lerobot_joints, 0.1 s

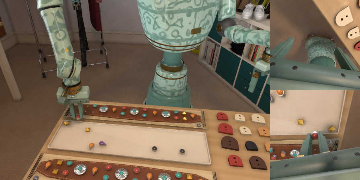R joints 32 89 -97 91 -102 26 23, 163 -576 61, 0 -1 -100, -40 -91 1, 17. L joints 14 -4 -9 93 46 -131 57, 407 172 101, 0 0 -100, 0 -100 0, 110. Torso joints 447. Base. Camera 845 -683 628, -73 39 -57, 48 88 -1
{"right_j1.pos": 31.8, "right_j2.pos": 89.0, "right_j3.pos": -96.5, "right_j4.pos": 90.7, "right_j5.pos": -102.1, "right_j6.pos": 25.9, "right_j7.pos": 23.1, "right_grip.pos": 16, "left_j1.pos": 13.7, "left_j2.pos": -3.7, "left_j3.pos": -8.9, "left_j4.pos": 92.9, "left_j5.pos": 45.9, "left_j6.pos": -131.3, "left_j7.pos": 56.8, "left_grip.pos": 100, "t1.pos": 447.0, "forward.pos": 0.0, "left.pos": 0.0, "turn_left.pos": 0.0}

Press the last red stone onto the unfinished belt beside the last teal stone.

{"right_j1.pos": 29.2, "right_j2.pos": 90.1, "right_j3.pos": -98.0, "right_j4.pos": 100.1, "right_j5.pos": -125.3, "right_j6.pos": 24.3, "right_j7.pos": 43.9, "right_grip.pos": 0, "left_j1.pos": 13.7, "left_j2.pos": -3.7, "left_j3.pos": -8.9, "left_j4.pos": 92.9, "left_j5.pos": 45.9, "left_j6.pos": -131.3, "left_j7.pos": 56.8, "left_grip.pos": 100, "t1.pos": 446.9, "forward.pos": 0.0, "left.pos": 0.0, "turn_left.pos": 0.0}
